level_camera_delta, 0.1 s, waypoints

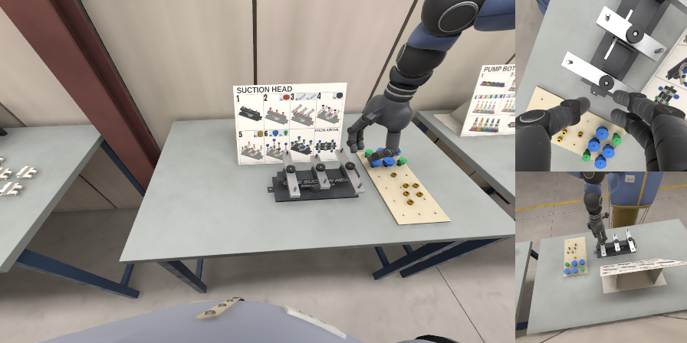R 330 400 430, 0 100 0, -49 0 87, 31, tips 0 -28 176, 15 26 178, -15 26 178. Base. Camera 577, 0 75 66, 100 0 0

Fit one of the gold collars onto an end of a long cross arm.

R515494503499488499500t500500500i500500500m500500500 B500500500
